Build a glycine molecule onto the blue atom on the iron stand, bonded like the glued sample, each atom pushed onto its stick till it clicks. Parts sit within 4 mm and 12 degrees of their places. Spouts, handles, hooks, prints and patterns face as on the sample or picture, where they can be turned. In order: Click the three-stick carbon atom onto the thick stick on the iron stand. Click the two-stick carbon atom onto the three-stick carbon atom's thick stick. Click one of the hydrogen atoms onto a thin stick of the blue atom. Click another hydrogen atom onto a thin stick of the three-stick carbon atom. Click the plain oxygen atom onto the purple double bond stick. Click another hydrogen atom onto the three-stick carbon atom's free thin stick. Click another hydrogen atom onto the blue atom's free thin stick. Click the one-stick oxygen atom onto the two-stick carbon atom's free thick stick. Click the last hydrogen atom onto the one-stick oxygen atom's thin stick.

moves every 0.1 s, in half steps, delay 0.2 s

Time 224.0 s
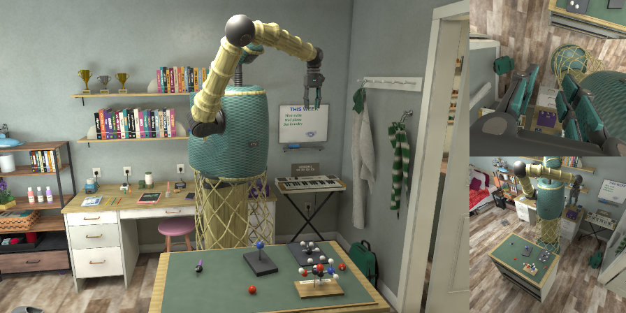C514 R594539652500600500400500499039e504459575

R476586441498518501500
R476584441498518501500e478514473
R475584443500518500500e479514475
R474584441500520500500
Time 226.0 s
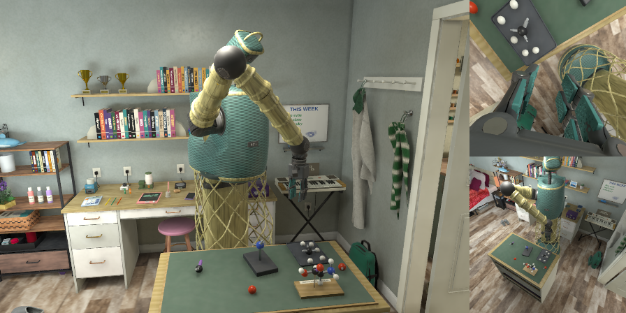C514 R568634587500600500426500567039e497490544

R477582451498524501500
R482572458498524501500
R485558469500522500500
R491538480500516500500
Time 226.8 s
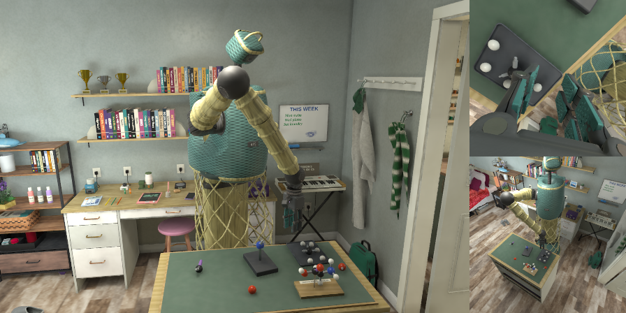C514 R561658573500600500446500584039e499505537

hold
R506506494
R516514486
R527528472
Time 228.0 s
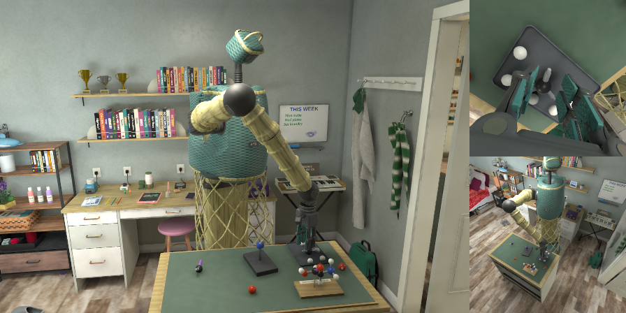C514 R574671559500600500446500584039e504520534

hold
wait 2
R500506500
R500512500
R500522500
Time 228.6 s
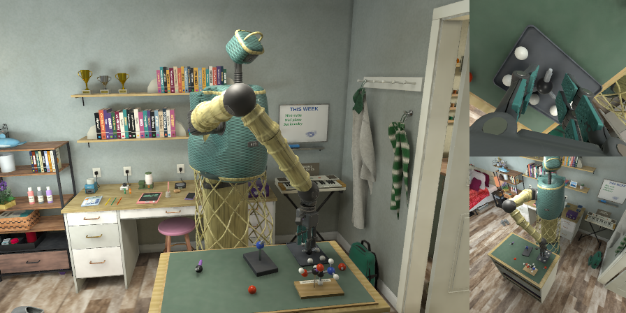C514 R574671559500600500446500584039e504520534

R499528498
R499530498
R502524499
R501518502
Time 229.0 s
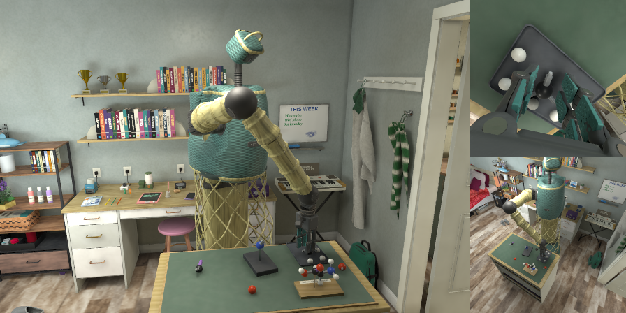C514 R573676559500600500446500584039e506524533

R501512502
hold
hold
R500500500500500500461
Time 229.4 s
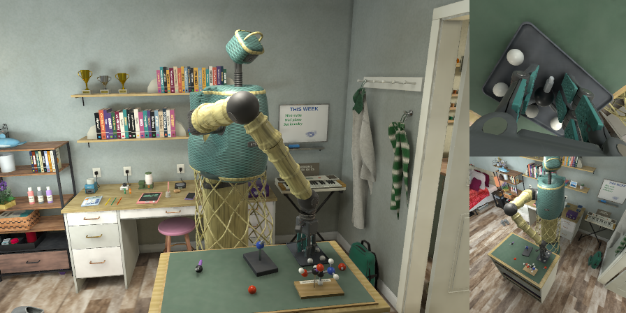C514 R574680559500600500446500584039e507526533

R500500500
hold
hold
hold
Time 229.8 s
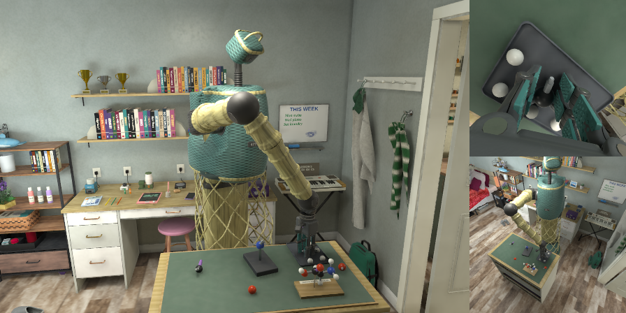C514 R574680559500600500446500584031e507526533

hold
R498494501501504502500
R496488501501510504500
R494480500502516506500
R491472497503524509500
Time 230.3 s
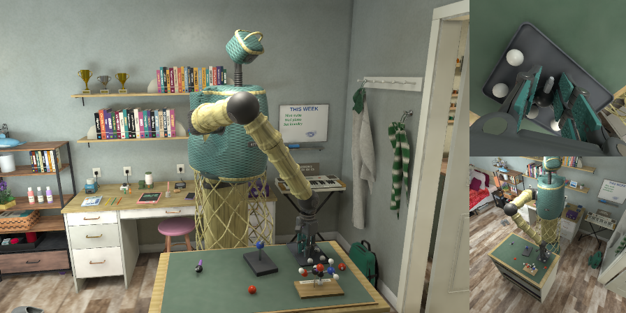C514 R573679559499600500448499585030e506526533

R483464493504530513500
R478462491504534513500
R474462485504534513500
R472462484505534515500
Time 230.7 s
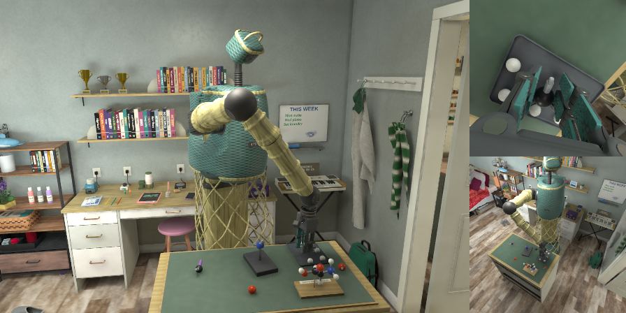C514 R570673558492600504465494594032e502521533

R467464484505534515500
R466464482505536515500e470476497
R464464480505536515500
R463466479505534515500
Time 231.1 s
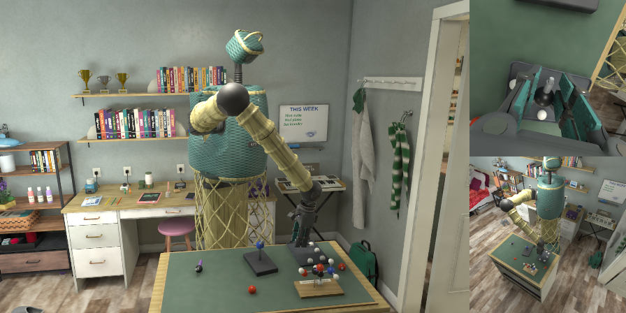C514 R564664554484598510492488599030e496517531

R461468477504534513500
R461468477504534513500
R461470479505534515500
R461470477505534515500
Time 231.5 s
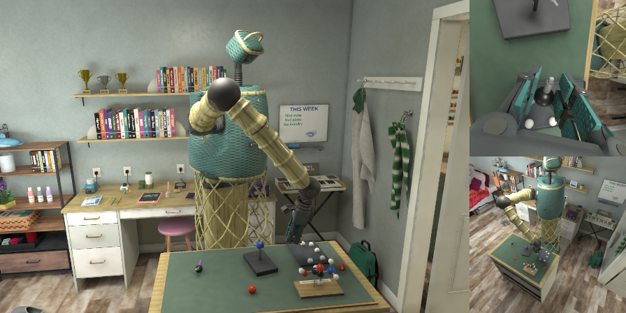C514 R555657550478596519520485597030e487513530

R461472477505534515500
R461472477505536515500
R459476478505536515500
R459476478504534513500
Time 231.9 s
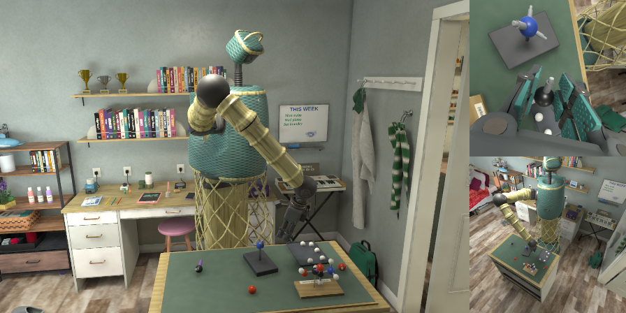C514 R547651545474592529546485588030e478511529

R461478479504534513500
R462480481503534516500
R463486483505534515500e479492501
R465488484505534515500e475494500
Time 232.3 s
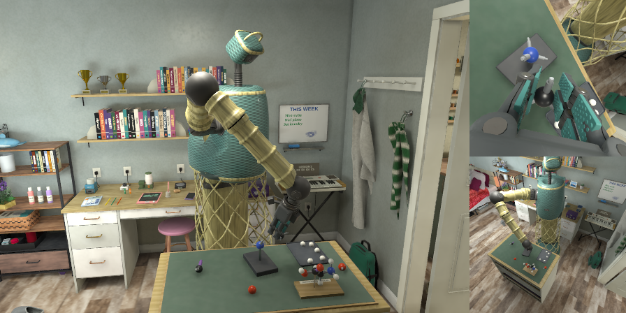C514 R538646540474588539569488572030e470509529

R468492487505534515500e470500497
R472498492504534513500e476502497
R476504497504530511500
R484506501504526511500
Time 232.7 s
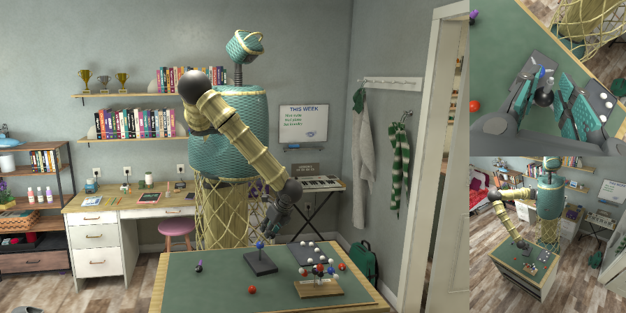C514 R530644537476584549586494551030e464508529

R491506505503518508500
R495504504502512506500
R499502503
hold
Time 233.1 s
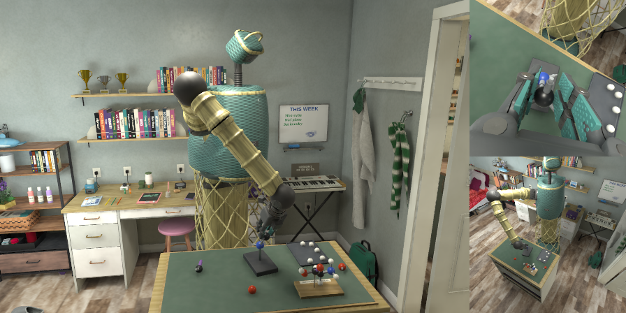C514 R527645537480581555594499535030e462509528

hold
hold
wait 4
R497506505497502499500
R494512506495502497500
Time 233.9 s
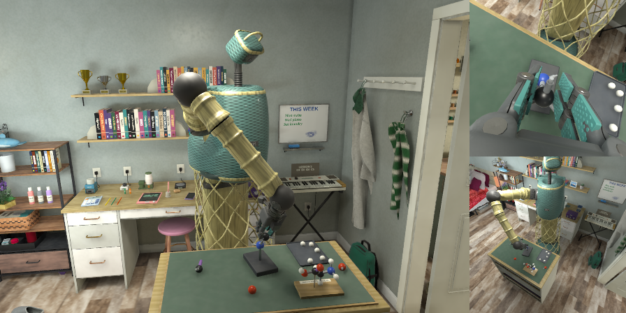C514 R527645537480581556594500534030e462510528

R493512504495500497500
R495506504497500497500
R497506505
R497506505
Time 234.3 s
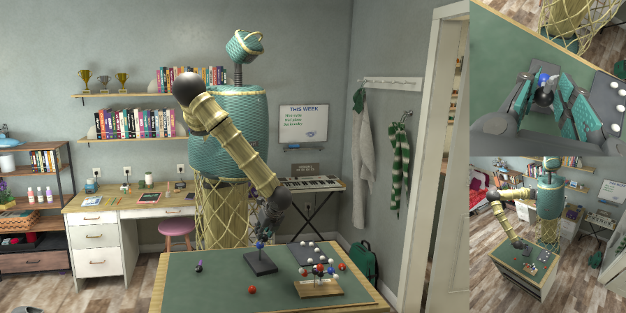C514 R526647538481582554594499533030e461509528

R497506505
R500508506
R500508506
R498508507
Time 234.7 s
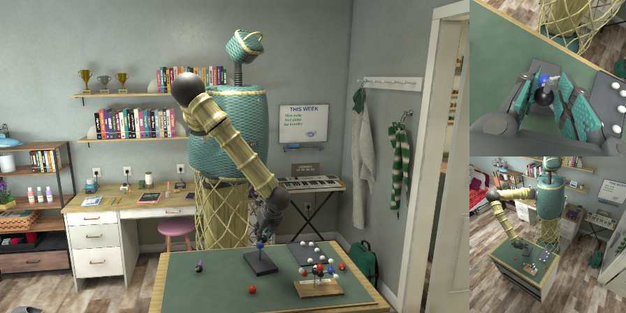C514 R525649539482583553594499533030e461510528

R498510507
R499512509
R497516511
R496520514
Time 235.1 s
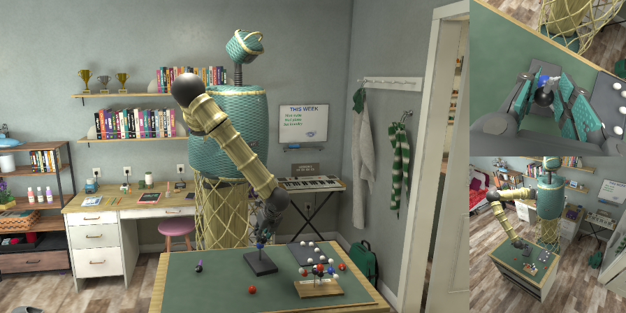C514 R525649540482583553594499533030e461510528

R495524516
R496526518
hold
R496526518
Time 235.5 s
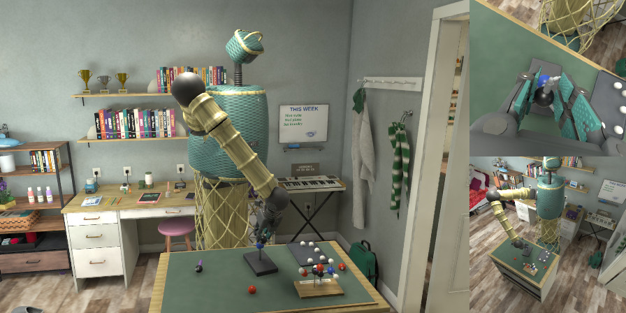C514 R525650540482584552594499533030e461509528

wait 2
R494532521504500501500
R495536523504500499500
hold
R494536521506500500500
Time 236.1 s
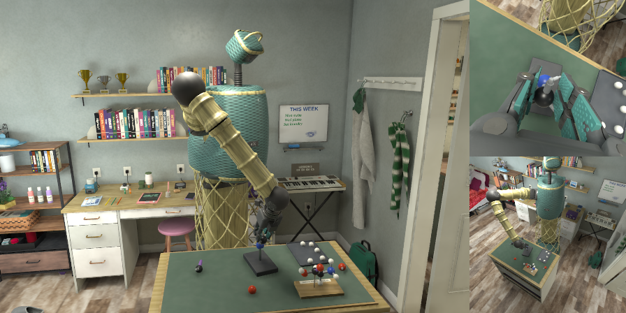C514 R525650540483585550594500533030e461509528

hold
hold
R497518511
R501502504507500502514
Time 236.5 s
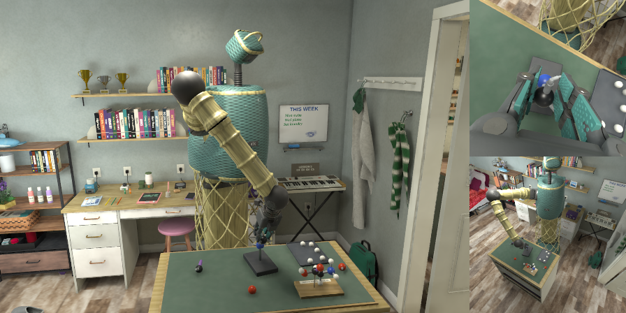C514 R525650540483585550594499533030e461509528

R501500504
R501500504
hold
hold
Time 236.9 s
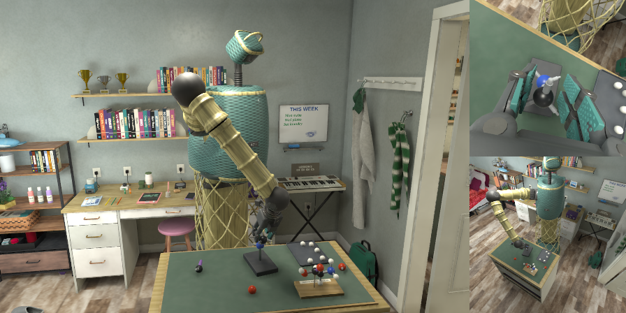C514 R525650540482584552594499533045e461510528

hold
hold
hold
R501494497
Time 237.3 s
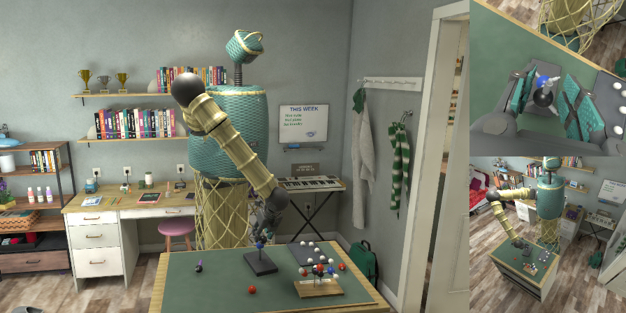C514 R525650540482583552594499533044e460510528

R504488492
R506478485497500499500
R508472478495500497500
R511472471488500496500
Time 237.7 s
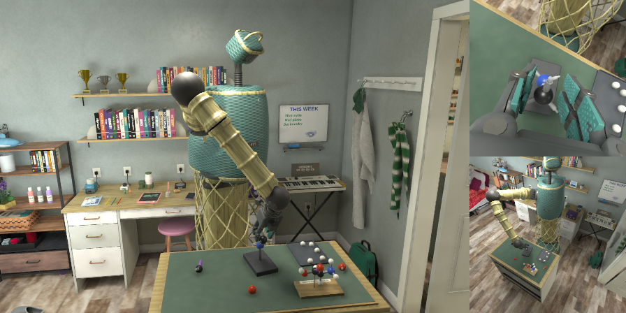C514 R526647538483584552594499533044e460508528

R513482468481498494500
R512498473477498495500e515466514
R510512480477500495495e521474512
R507518489484500495500e515484508
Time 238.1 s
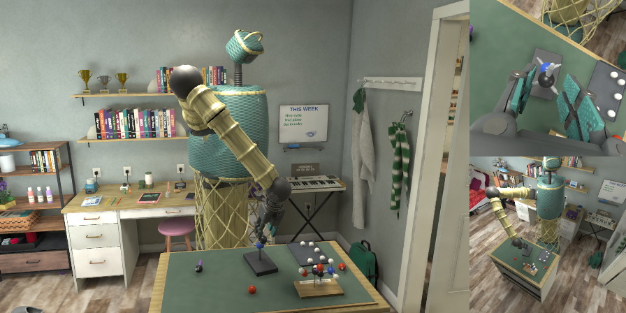C514 R528643532486590541594500534044e460502531

R503516495491500497500
R497510499495500497500
hold
hold
